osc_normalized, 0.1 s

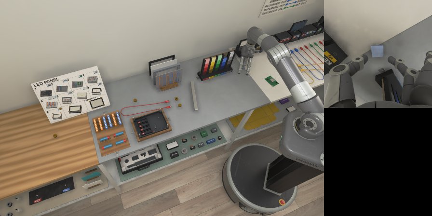R 484 -557 53, 0 1 -100, -20 98 1, 56, tips 0 -41 176, 30 125 157, 0 38 178, -30 124 157. Base. Camera 571 852 1334, 22 -50 -84, -92 -40 0

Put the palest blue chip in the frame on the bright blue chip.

[0.000, -0.002, -0.050, -0.001, 0.000, -0.023, 0.39, 0.000, 0.017, 0.000, 0.000, 0.000, 0.000, 0.000, -0.019, 0.000, 0.000, 0.000, 0.000, 0.000, 0.000, 0.000]
